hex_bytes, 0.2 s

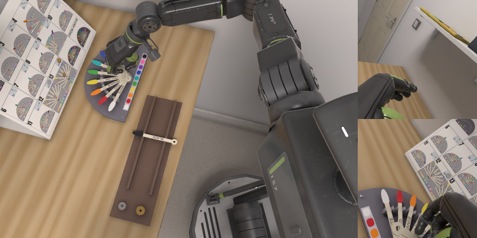R -181 946 543, 1 100 -1, -94 0 -33, 0, tips 17 35 106, 19 56 108, 6 45 63, -10 42 56, -22 42 51. L -167 623 -102, -80 35 48, 51 -3 86, 96, tips 15 12 123, 21 -106 124, 4 -106 125, -13 -107 122, -28 -104 102. Base. Camera 1035, -1 93 37, 100 1 0

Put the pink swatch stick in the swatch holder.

5F17F284B7FE80296DFFF800800800800800800800800800800800800800800800800800800800800800000800800800800800800800800800800800800800800800800800800
